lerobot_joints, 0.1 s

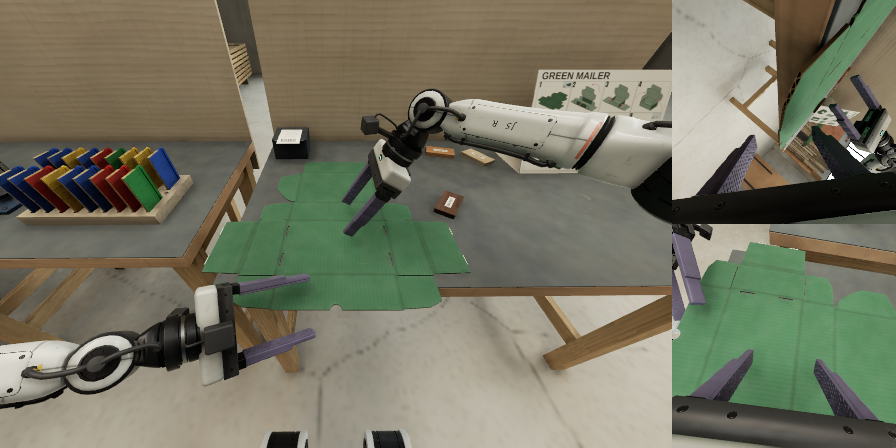R joints 97 28 -97 75 -61 67 -48, 550 -34 828, 0 50 -87, 100 0 0, 100. L joints 75 74 -118 139 -64 -10 -105, 342 56 787, 41 -86 -31, 73 10 68, 90. Torso joints 207. Base. Head 0 44. Camera 152 0 1180, 72 0 -70, -1 -100 0
{"right_j1.pos": 96.9, "right_j2.pos": 27.9, "right_j3.pos": -97.2, "right_j4.pos": 75.4, "right_j5.pos": -61.3, "right_j6.pos": 66.6, "right_j7.pos": -48.2, "right_grip.pos": 78, "left_j1.pos": 74.7, "left_j2.pos": 74.1, "left_j3.pos": -117.9, "left_j4.pos": 139.1, "left_j5.pos": -64.0, "left_j6.pos": -10.0, "left_j7.pos": -105.2, "left_grip.pos": 70, "t1.pos": 206.7, "forward.pos": 0.0, "left.pos": 0.0, "turn_left.pos": 0.0, "pan.pos": -0.4, "tilt.pos": 44.1}

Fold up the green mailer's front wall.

{"right_j1.pos": 96.8, "right_j2.pos": 27.9, "right_j3.pos": -97.2, "right_j4.pos": 75.4, "right_j5.pos": -61.3, "right_j6.pos": 66.5, "right_j7.pos": -48.2, "right_grip.pos": 78, "left_j1.pos": 76.9, "left_j2.pos": 73.3, "left_j3.pos": -120.8, "left_j4.pos": 139.3, "left_j5.pos": -61.5, "left_j6.pos": -11.3, "left_j7.pos": -108.5, "left_grip.pos": 70, "t1.pos": 207.1, "forward.pos": 0.0, "left.pos": 0.0, "turn_left.pos": 0.0, "pan.pos": -0.4, "tilt.pos": 44.1}
